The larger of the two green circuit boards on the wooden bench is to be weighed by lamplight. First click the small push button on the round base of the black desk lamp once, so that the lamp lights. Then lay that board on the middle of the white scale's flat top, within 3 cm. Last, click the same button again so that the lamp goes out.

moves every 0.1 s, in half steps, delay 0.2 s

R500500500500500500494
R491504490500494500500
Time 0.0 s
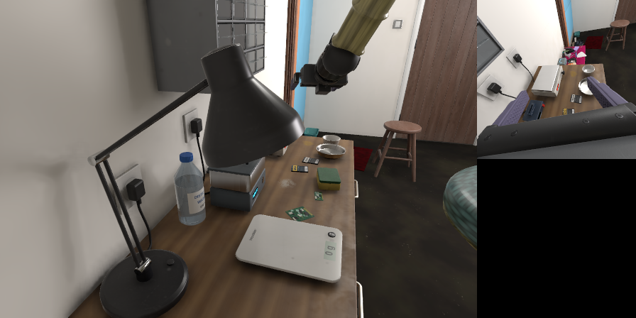C524 R555544470499544590600505499110e580457373

R475510474500484497490
R459514456498476496500
R444520443497468495492
R439522436497464495500
R437524435497464495491
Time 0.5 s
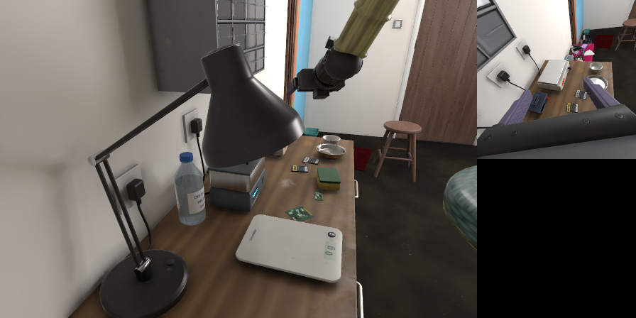C524 R546547462485546588599502516088e581456372

R438524433495464493500
R437526432495462493491
R440528432497462495500
R440530432497464495492
R441532430497464495500
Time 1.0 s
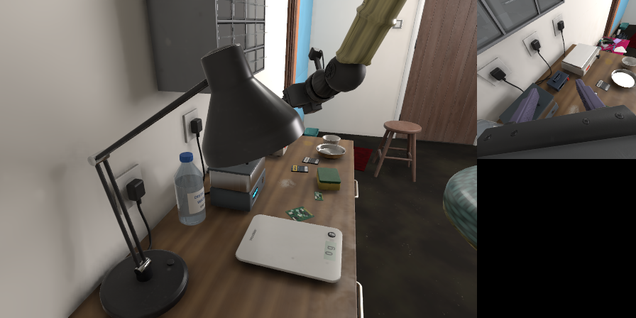C524 R531553446462550578589498545070e581456371

R442532429497462495491
R445534428497462495500
R446536427496462492492e489516522
R446538427496462492500e494518539
R448540425495462493491e497524557
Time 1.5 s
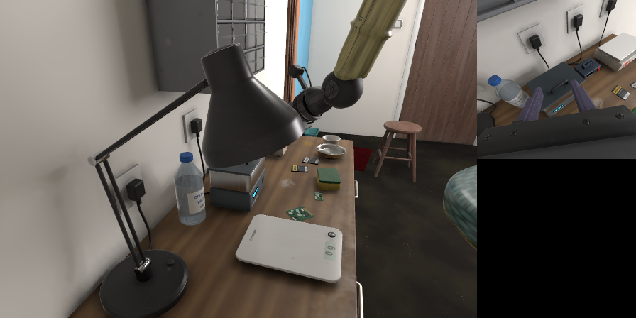C524 R513563425440555557566495575045e578459374

R450544425497462495500e501534577
R450544425497462495492e502544588
R452544424495462493500e500554588
R453544422495462493491e495562584
R454548420495462496500e489570576
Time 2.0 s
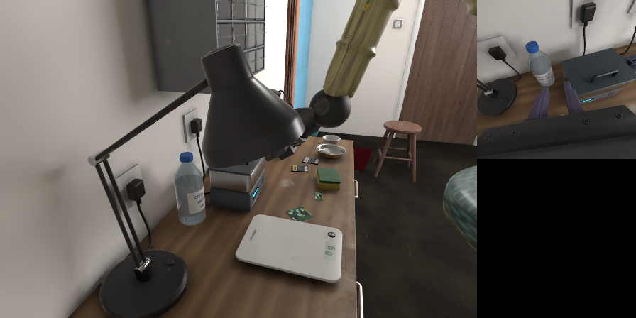C524 R499575405428561532537495593028e577469393

R454550420495462496492e483576567
R457552420495462493500e478580555
R457552420495462493496e474582544
R460552423497464495500e470576527
R463550425497466495495e469570516
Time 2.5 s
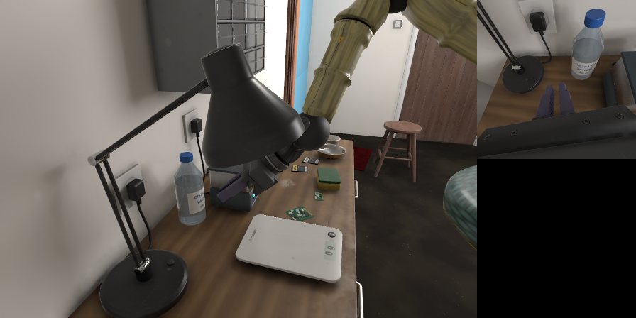C524 R486588384425566504503497600004e572489408

R471542437497470495500e474560512
R480528455497478497500e483548512
R489516475498488499500e491530508
hold
R503500497
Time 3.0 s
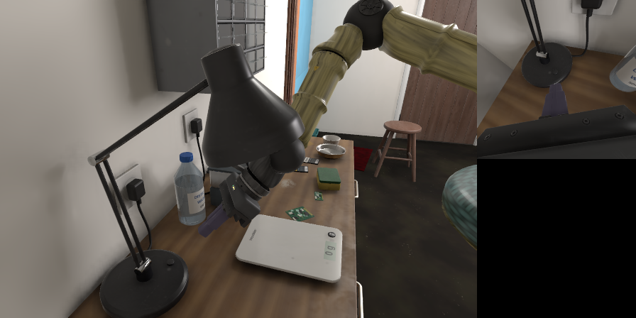C524 R479598371428568486481500598000e566502411

R501498496
R498500496
R484504494
R463512488e480534493
R445520485e472548490
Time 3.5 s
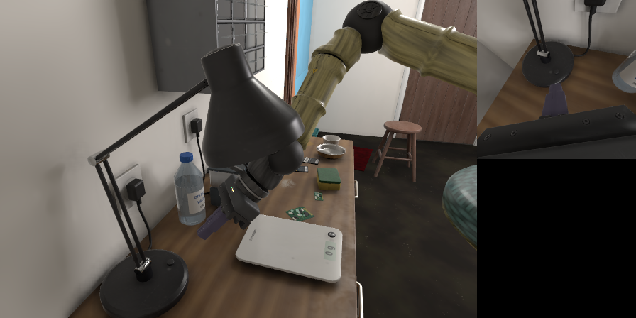C524 R478598370428568486480500598000e565503411

R438526490e469550484
R441526493e468544479
R450528492
R465530495
R484528497
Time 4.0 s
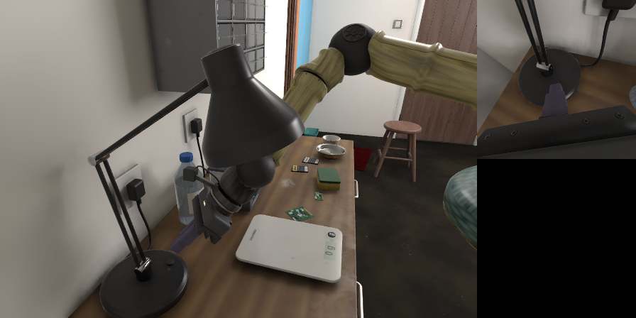C524 R463605367429569486480500598000e557515405

R496524499499500502500
R500520500
R500514500
hold
R501506498
